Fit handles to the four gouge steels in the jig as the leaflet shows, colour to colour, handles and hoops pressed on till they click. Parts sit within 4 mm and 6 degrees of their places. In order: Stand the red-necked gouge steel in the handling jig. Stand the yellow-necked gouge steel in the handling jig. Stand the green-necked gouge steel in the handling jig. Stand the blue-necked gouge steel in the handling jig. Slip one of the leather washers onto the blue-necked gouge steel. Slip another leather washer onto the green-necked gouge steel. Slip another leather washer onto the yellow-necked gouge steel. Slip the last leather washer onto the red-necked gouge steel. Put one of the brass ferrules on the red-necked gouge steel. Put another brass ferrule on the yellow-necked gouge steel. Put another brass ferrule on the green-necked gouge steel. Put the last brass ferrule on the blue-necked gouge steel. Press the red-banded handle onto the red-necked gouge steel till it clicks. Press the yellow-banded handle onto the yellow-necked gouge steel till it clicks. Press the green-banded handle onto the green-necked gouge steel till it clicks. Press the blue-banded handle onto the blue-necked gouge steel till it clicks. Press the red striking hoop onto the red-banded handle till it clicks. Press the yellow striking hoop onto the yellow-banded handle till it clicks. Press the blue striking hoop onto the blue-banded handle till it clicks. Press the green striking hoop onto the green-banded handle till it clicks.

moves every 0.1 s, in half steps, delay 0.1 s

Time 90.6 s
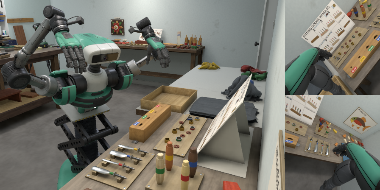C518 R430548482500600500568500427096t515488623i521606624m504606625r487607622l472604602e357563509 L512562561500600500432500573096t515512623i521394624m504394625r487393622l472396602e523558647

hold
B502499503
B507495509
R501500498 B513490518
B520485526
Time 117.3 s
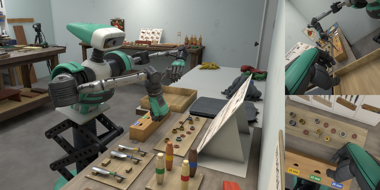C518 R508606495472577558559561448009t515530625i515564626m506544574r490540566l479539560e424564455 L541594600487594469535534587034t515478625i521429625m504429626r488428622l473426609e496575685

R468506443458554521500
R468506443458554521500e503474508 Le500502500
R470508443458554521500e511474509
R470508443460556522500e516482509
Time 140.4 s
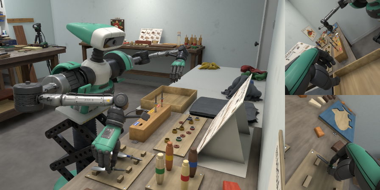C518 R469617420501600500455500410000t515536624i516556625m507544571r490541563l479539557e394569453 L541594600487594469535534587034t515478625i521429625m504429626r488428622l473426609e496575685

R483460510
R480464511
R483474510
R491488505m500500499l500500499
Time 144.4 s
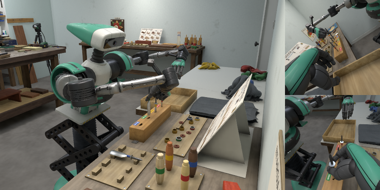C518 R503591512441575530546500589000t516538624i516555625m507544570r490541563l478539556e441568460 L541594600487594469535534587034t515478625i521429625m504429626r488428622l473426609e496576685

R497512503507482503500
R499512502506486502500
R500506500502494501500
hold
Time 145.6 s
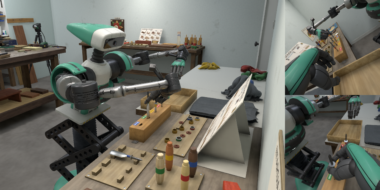C518 R501595513438573527537497593000t516538624i516554625m507544570r490541563l478539556e443571461 L541594600487594469535534587034t515478625i521429625m504429626r488428622l473426609e496576685

R500508500
R500506500
hold
hold
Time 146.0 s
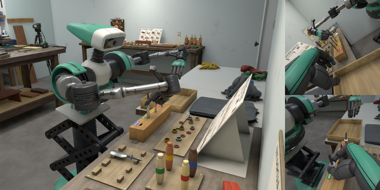C518 R501597513438573527537497593000t516538624i516554625m507544570r490541563l478539556e443571461 L541594600487594469535534587034t515478625i521429625m504429626r488428622l473426609e496576685

hold
R500510500501500503500
R502524501500498504500
R504534500499498506500e508508506
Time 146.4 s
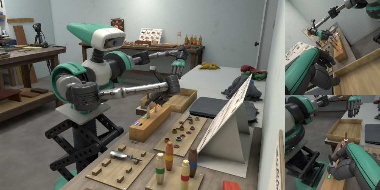C518 R501598513437572528537497593000t516538624i516554625m507544570r490541563l478539556e444573461 L541594600487594469535534587034t515478625i521429625m504429626r488428622l473426609e496576685

R504536500500498504500e507508505
R502530501
R500524500
hold
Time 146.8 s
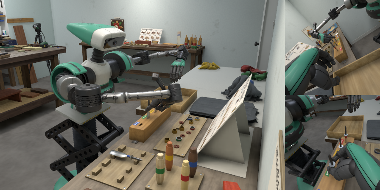C518 R502605513434571527536498593000t516538624i516554625m507544570r490541563l478539556e445575462 L541594600487594469535534587034t515478625i521429625m504429626r488428622l473426609e496575685

hold
Rt499501500
hold
R500500500t500501500
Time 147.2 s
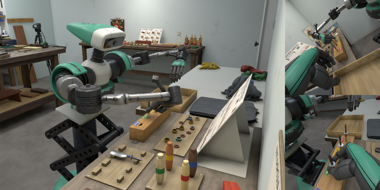C518 R502606513435571527536498593000t515538624i516554625m507544570r490541563l478539556e445575462 L541594600487594469535534587034t515478625i521429625m504429626r488428622l473426609e496575685

hold
Rt501500500i500501500
Rt501499500i500502500
Rt501497500i500502500
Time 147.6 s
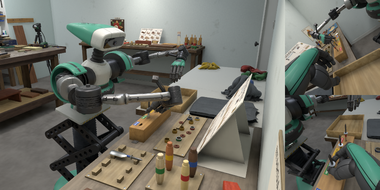C518 R502606513435571527536498593000t515537624i516556625m507544570r490541563l478539556e445575462 L541594600487594469535534587034t515478625i521429625m504429626r488428622l473426609e496575685

Rt500497500i499503500
Rt500497500i499504500
Ri499504500m500500502r500500502l500500502
Rt500498500i500504500
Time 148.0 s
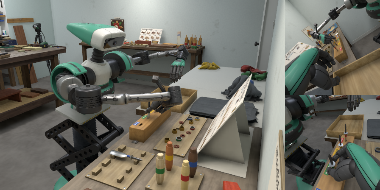C518 R502606513435571527536498593003t516534624i516559625m507544571r490541563l478539557e445575462 L541594600487594469535534587034t515478625i521429625m504429626r488428622l473426609e496575685

Rm500500502r500500502
Rm500500502r500500502l501500501
Rt500499501l501500501
hold
Rl500500501
hold
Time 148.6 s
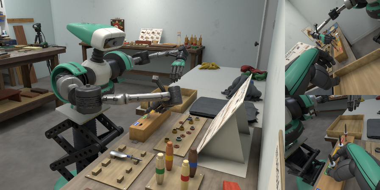C518 R502606513435571527536498593006t515532625i516562625m507544574r490541566l479539559e445575462 L541594600487594469535534587034t515478625i521429625m504429626r488428622l473426609e496575685

R503498499t500497500i499503501
R519490491500502500500
R538480482499506502500
R550460471492522503500
R546442463484538506500e498458504
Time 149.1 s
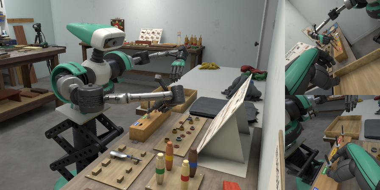C518 R508604510435570529540499592010t515529625i515564626m507544574r490541566l479539560e449573465 L541594600487594469535534587034t515478625i521429625m504429626r488428622l473426609e496575685

R532442457479552508500e473462486
R516452453478560510500e453476473
R505462448476562511500
R498466445476562511500
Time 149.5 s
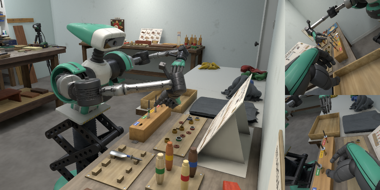C518 R514592501444571542571515568010t515529625i515564626m507544574r490541566l479539560e441566460 L541594600487594469535534587034t515478625i521429625m504429626r488428622l473426609e496576685

R490472443476562509500
R482480442476562509500
R477486442476562511500
R473490442477562512500e427478488
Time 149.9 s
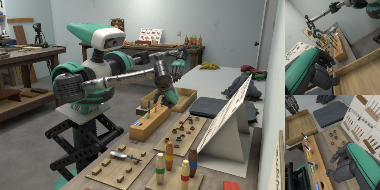C518 R512587489460576552592530526010t515529625i515564626m507544574r490541566l479539560e425562455 L541594600487594469535534587034t515478625i521429625m504429626r488428622l473426609e496576685

R470494443477562512500e430480491
R467498446476562511500e435488494
R466504448476562511500e441494496
R465506450476560511500
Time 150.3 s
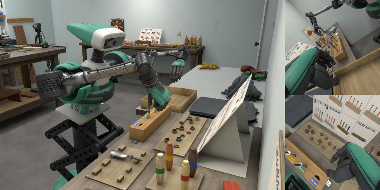C518 R506587477479582553589538477010t515529625i515564626m507544574r490541566l479539560e411559454 L541594600487594469535534587034t515478625i521429625m504429626r488428622l473426609e496576685

R462508451476560511500
R462512451476562511500
R463516454475562513500
R465518456477562514500
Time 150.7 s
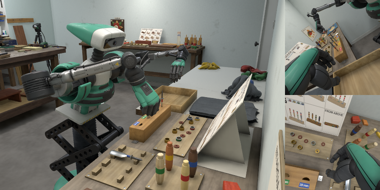C518 R499589466495589544566537434010t515529625i515564626m507544574r490541566l479539560e402560454 L541594600487594469535534587034t515478625i521429625m504429626r488428622l473426609e496575685

R464522458477562514500e486494503
R463526460475562513500
R464530463475562513500
R466532463477562514500
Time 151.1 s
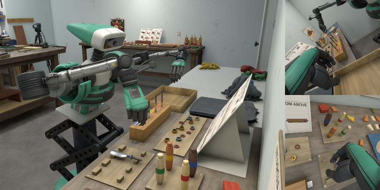C518 R492595456504596529525527407010t515529625i515564626m507544574r490541566l479539560e400559454 L541594600487594469535534587034t515478625i521429625m504429626r488428622l473426609e496576685

R469538467477562514500
R472544470477560514500
R474552475477560514500e538484503
R476556479477556512500e540482504
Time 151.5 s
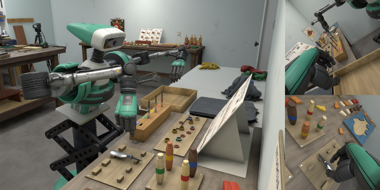C518 R486603449505599511479511403010t515529625i515564626m507544574r490541566l479539560e405558454 L541594600487594469535534587034t515478625i521429625m504429626r488428622l473426609e496576685

R483556484483540508500
R491552492491520505500
R495534496498508504500
hold
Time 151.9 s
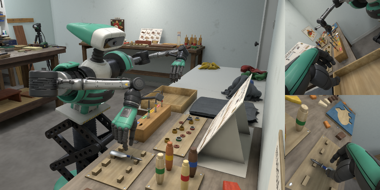C518 R483615445501600500456500410010t515529625i515564626m507544574r490541566l479539560e410558454 L541594600487594469535534587034t515478625i521429625m504429626r488428622l473426609e496575685

R500500500500500500500
R499498502
R499502502
R500518500
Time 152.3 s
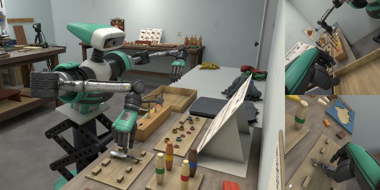C518 R482615445501600500455500411010t515529625i515564626m507544574r490541566l479539560e410559454 L541594600487594469535534587034t515478625i521429625m504429626r488428622l473426609e496575685

R500534500
R498538499
R497530501
R499516502
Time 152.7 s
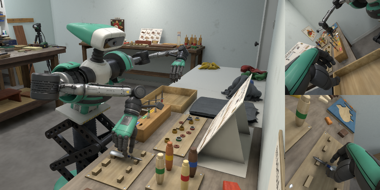C518 R482623445501600500455500411010t515529625i515564626m507544574r490541566l479539560e411561453 L541594600487594469535534587034t515478625i521429625m504429626r488428622l473426609e496575685

hold
R500500500
hold
Rt500505500i501495500
Rt500507500i501493500
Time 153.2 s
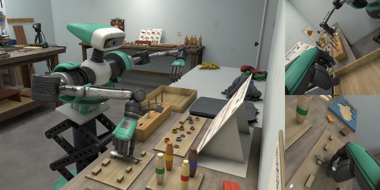C518 R483623445501600500455500411009t515530625i515563626m507544574r490541566l479539560e411561453 L541594600487594469535534587034t515478625i521429625m504429626r488428622l473426609e496575685

R498498499t500507500i501493500
Rt500506500i501493500
Rt500506499i501493499
Rt500502499
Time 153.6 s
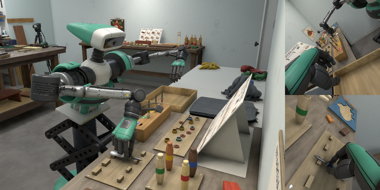C518 R482623445501600500455500411000t515537625i516556627m507544574r490541566l479539560e411561453 L541594600487594469535534587034t515478625i521429625m504429626r488428622l473426609e496575685

Rt500504498m500500499r500500499l500500499
Rm500500498r500500498l500500498
R500498500i500497499m500500497r500500497
R500490500t500504499l501500498
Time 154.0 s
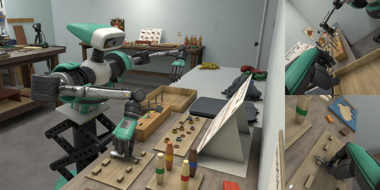C518 R482623445501600500455500411000t515537624i516555626m507544572r490541564l478539558e411561453 L541594600487594469535534587034t515478625i521429625m504429626r488428622l473426609e496575685

R497478501e498488504
R495468502
R494462504
R489458506
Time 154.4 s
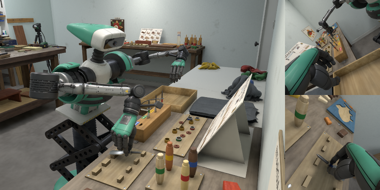C518 R482617446501600500455500411000t515537624i516555626m507544571r490540563l479539557e409559454 L541594600487594469535534587034t515478625i521429625m504429626r488428622l473426609e496576685

R483458508
R480462511
R480468511
R486480507
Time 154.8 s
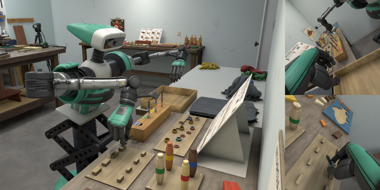C518 R478609448501600500455500411000t515538624i516554626m507544571r490540563l479539557e405559454 L541594600487594469535534587034t515478625i521429625m504429626r488428622l473426609e496576685

hold
hold
hold
R500486500
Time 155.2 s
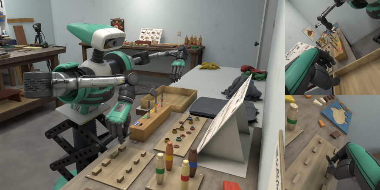C518 R477609448501600500455500411000t515538624i516554626m507544571r490540563l479539557e405559454 L541594600487594469535534587034t515478625i521429625m504429626r488428622l473426609e496576685

R501470503502498501500
R502458510508482497500
R505456518516466494500
R507462523522450490500e458508501
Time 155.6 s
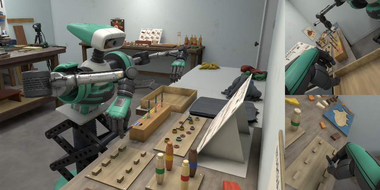C518 R478601450503600506467507406000t515538624i516554626m507544571r490540563l479539557e401558454 L541594600487594469535534587034t515478625i521429625m504429626r488428622l473426609e496576685

R509470524525442487500e454516502
R510476526528438486500e456526501
R512480527529438489500e468530499
R512480527529438489500
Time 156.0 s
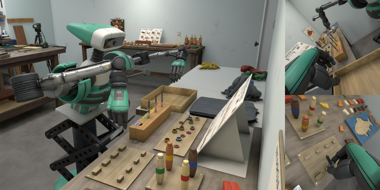C518 R480595456504596527512526404000t515538624i516554626m507544571r490540563l479539557e393563454 L541594600487594469535534587034t515478625i521429625m504429626r488428622l473426609e496576685

R511482529529438489500
R512484532528438486500
R515486531528438486500
R515486531530438487500
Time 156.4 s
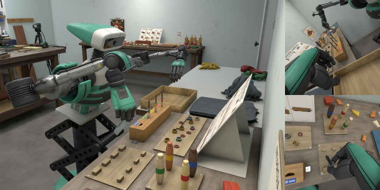C518 R483592464495589545555540427000t515538624i516554626m507544571r490540563l479539557e390566454 L541594600487594469535534587034t515478625i521429625m504429626r488428622l473426609e496576685

R514488532529438489500
R516490533529436489500
R517490536530436487500
R517492536530438487500
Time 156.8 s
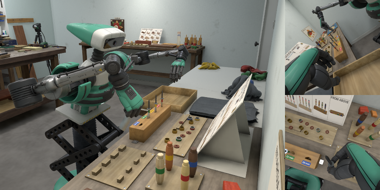C518 R485589471478579557584545469000t515538624i516554626m507544571r490540563l479539557e394566453 L541594600487594469535534587034t515478625i521429625m504429626r488428622l473426609e496576685

R517492536529438489500e543486497
R517494536529438489500e549486497
R516494538528438486500e557488499
R516496539527438488500t502502500i501497499m500500499r500500499
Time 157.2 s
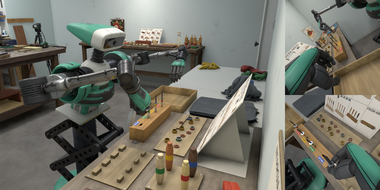C518 R488587479458570557590538519000t515539624i516554626m507544571r490540563l479539557e405563453 L541594600487594469535533587034t515478625i521429625m504429626r488428622l473426609e496576685

R516496539529438489500
R517498540529438489500
R517500540529438489500t501503499i500498499
R516504539527440488500e582506516
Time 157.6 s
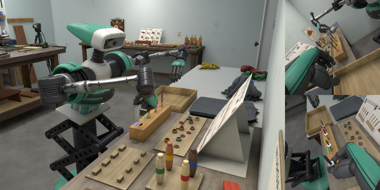C518 R491587487439564547573523564000t516539624i517553625m507544570r490540562l479539557e422564454 L541594600487594469535533587034t515478625i521429625m504429626r488428622l473426609e496576685

R514510539526444490500e576508520
R512520533521456492500
R509528526513470495500t499502500
R505518513506486496500
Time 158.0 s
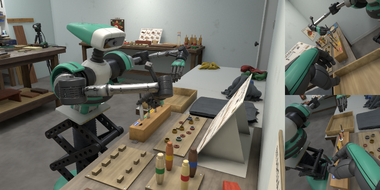C518 R494591494429562534548507587000t516540624i517553625m507544570r490540562l479539557e435566458 L541594600487594469535534587034t515478625i521429625m504429626r488428622l473426609e496575685

R500506504503496499500
hold
hold
R498506499503502508500i500497500
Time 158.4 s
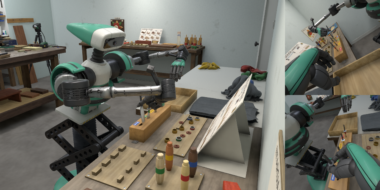C518 R494592494429562533547506588000t515540624i517553625m507544570r490540562l479539557e436567458 L541594600487594469535534587034t515478625i521429625m504429626r488428622l473426609e496575685

R497514501506504516500
R497514501509504519500
R497510501507504518500t501503499i501496499
R497504501503504512500
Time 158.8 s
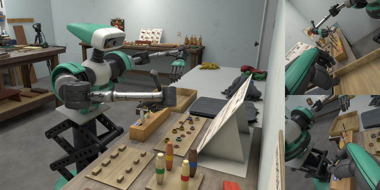C518 R493594495423551538548507587000t515539625i516553626m507544570r490540562l479539557e437570458 L541594600487594469535534587034t515478625i521429625m504429626r488428622l473426609e496575685

Rt500503499
R498500499500500500500
hold
hold
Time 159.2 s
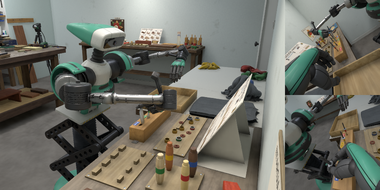C518 R493594495422549539549508587000t515539624i517552626m507544570r490540562l479539557e437570458 L541594600487594469535534587034t515478625i521429625m504429626r488428622l473426609e496575685

R496498500
R490500502t501503499
R488502502
R488502502
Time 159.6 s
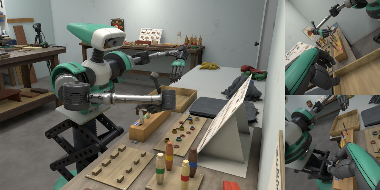C518 R491595495422549539549508587000t515539624i517552626m507544570r490540562l479539557e435570457 L541594600487594469535534587034t515478625i521429625m504429626r488428622l473426609e496575685

hold
hold
hold
R498502499
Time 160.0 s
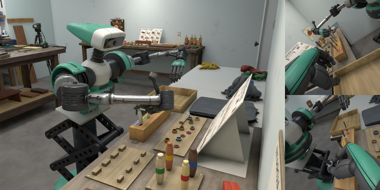C518 R491595495422549539549508587000t515539624i517552626m507544570r490540562l479539557e435571457 L541594600487594469535534587034t515478625i521429625m504429626r488428622l473426609e496575685

R496506498
R497508501
R499508502
R500508500
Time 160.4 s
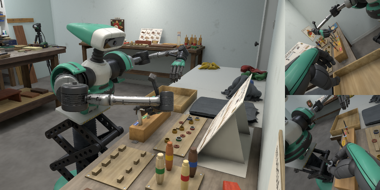C518 R490596495422549539549508587000t515539624i517552626m507544570r490540562l479539557e434571457 L541594600487594469535534587034t515478625i521429625m504429626r488428622l473426609e496575685

R500510500t500503499
hold
Re502492501
hold
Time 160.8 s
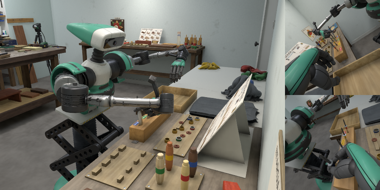C518 R490598495422549539549508587000t515540624i517552626m507544570r490540562l479539557e434571457 L541594600487594469535534587034t515478625i521429625m504429626r488428622l473426609e496576685

hold
R500486500
R498476499
R498480499
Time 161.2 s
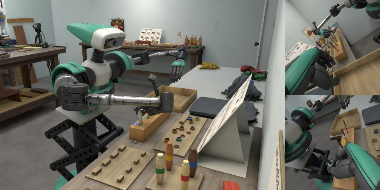C518 R490595495422549539549508587000t515540624i517552626m507544570r490540562l479539557e434570457 L541594600487594469535534587034t515478625i521429625m504429626r488428622l473426609e496576685

hold
hold
hold
R506498501501504507500
